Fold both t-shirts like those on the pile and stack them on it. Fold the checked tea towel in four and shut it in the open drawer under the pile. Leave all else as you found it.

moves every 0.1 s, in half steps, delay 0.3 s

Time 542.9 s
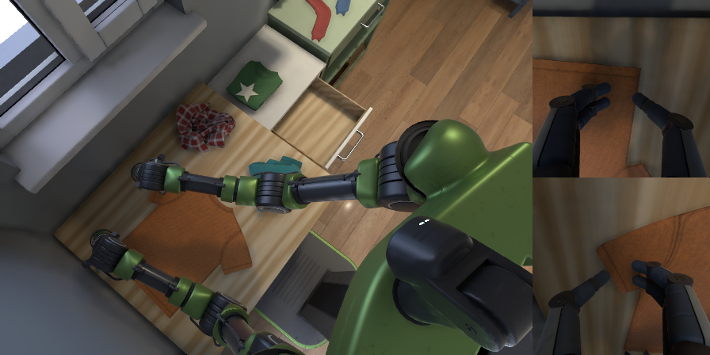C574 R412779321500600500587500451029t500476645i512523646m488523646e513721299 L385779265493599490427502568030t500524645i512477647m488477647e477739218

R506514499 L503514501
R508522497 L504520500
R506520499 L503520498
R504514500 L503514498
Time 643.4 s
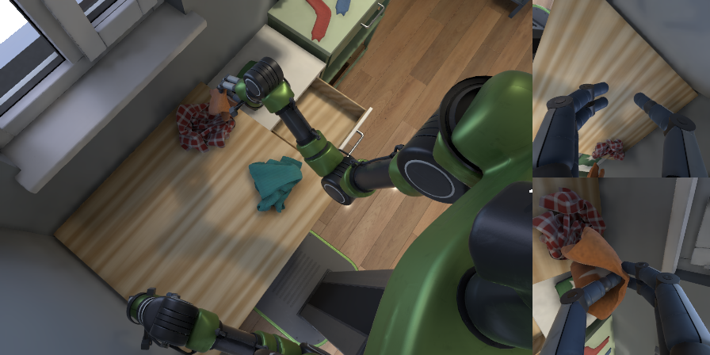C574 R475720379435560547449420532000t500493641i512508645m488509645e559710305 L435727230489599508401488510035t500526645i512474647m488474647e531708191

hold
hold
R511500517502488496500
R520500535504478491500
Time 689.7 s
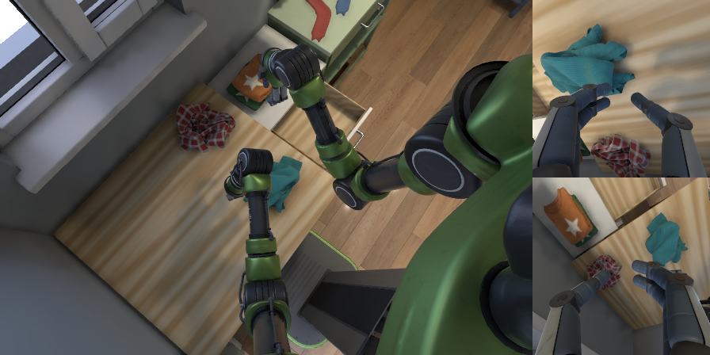C574 R508704369492600505543508410030t500476646i512523646m488524646e565704300 L491759311515599507414517452027t500522645i512478646m488478646e504701228

L501542494493492511500
L500542496495492510500
L501544497497494507500
L502544499498496504500
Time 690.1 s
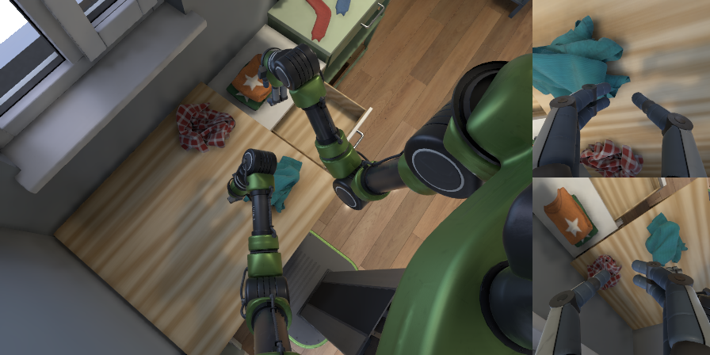C574 R508704369492600505543508410030t500476646i512523646m488524646e565704300 L490766310507600504416508446029t500524645i512477647m488477647e505700231

L504544500
L504544500
L504542500
L504538500
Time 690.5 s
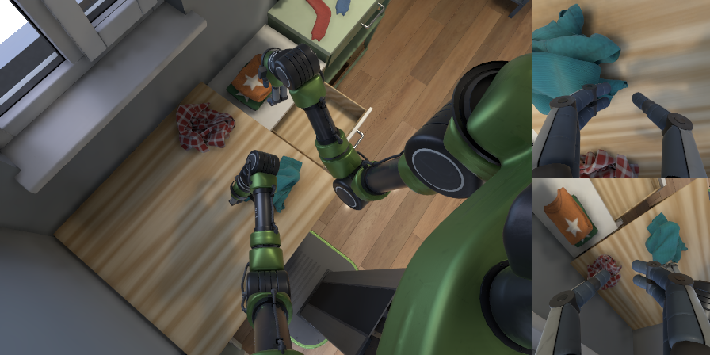C574 R508704369492600505543508410030t500476646i512523646m488524646e565704300 L490774310503600502418503443029t500524645i512477647m488477647e505699234

L504524500
hold
hold
hold
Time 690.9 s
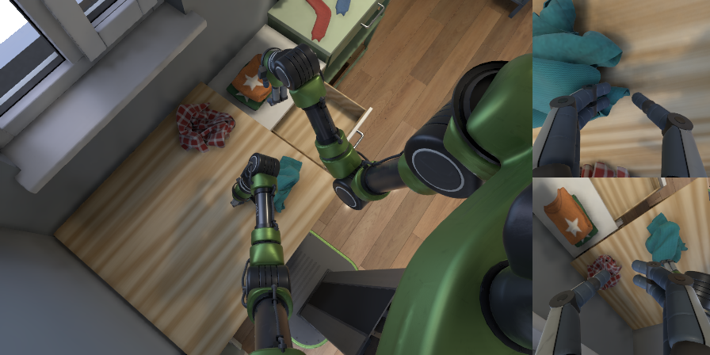C574 R508704369492600505543508410030t500476646i512523646m488524646e565704300 L491782310503600501418503443029t500524645i512477647m488477647e506698237

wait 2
L499502498
L499504498
L501504497
L501504497
L501504497
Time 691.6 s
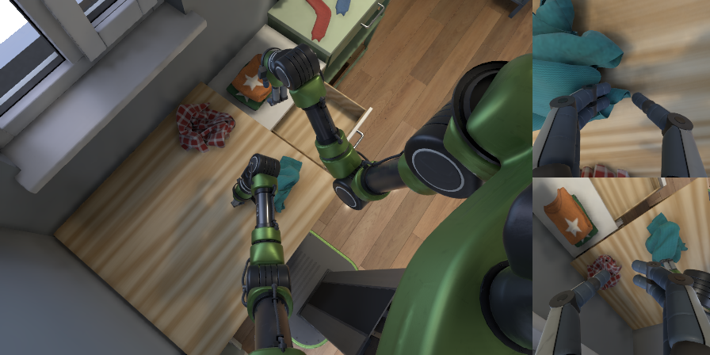C574 R508704369492600505543508410030t500476646i512523646m488524646e565704300 L491783310503600502418503443029t500524645i512477647m488477647e506698238

L501506497
L501506497
L501506497
L501506497
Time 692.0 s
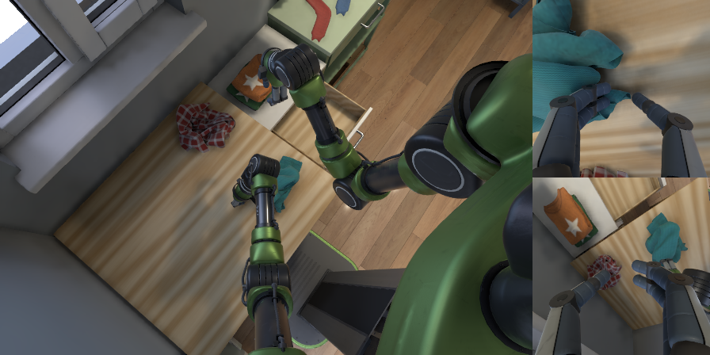C574 R508704369492600505543508410030t500476646i512523646m488524646e565704300 L491784310503600502418503443029t500524645i512477647m488477647e506698238

hold
hold
hold
R501498497
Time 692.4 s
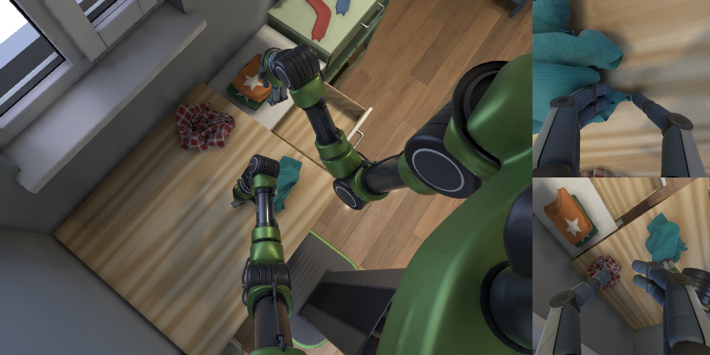C574 R508704369492600505543508410030t500476646i512523646m488524646e565703300 L491785310503600502418503443029t500524645i512477647m488477647e506697238

hold
Lm500499500
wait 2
L501502497t500498500i500502500m500501500
L502502499t500494498i500505498m500504499
L503502501t500496500i500504500m500504501
L504502500
L504502500t500498501i500503501m500503501
L504504500t500500501i500500501m500501500
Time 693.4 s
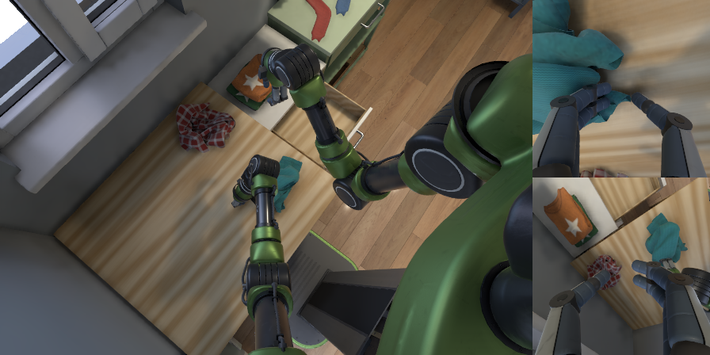C574 R508704369492600505543508410030t500476646i512523646m488524646e565703300 L491785310503600502418504443026t500522645i512479646m488478646e506697239

L504504500t500490497i500507498m500507498
L504504500t500481491i500515494m500514495
L504502500t500474487i500521491m500520493
L504502500
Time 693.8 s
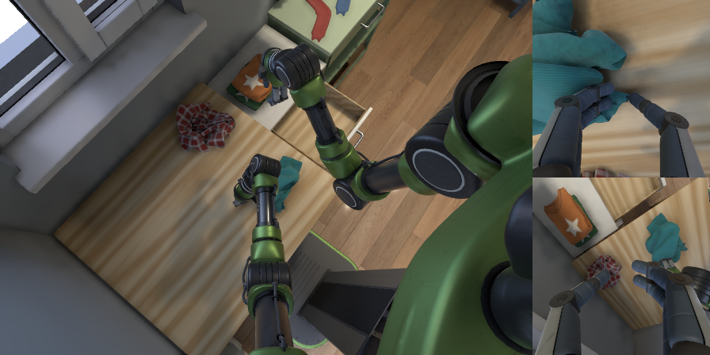C574 R508704369492600505543508410030t500476646i512523646m488524646e565703300 L492785311503600502418504443020t500519646i512482647m488481646e506697239

L506500501t500488494i500510496m500513495
L506502501t500489495i500508497
Lm500513495
L503502501i500508497m500514495
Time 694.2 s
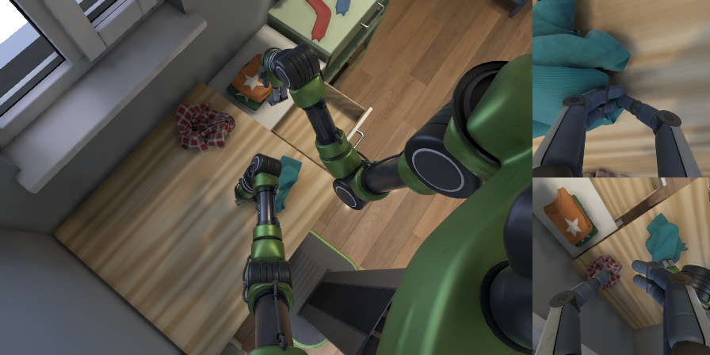C574 R508704369492600505543508410030t500476646i512523646m488524646e565704300 L492785311503600502418503443000t500503639i512496641m488490643e506697240

L504504500t500488494
Li500509496
Lm500514494
L501502497t500487493
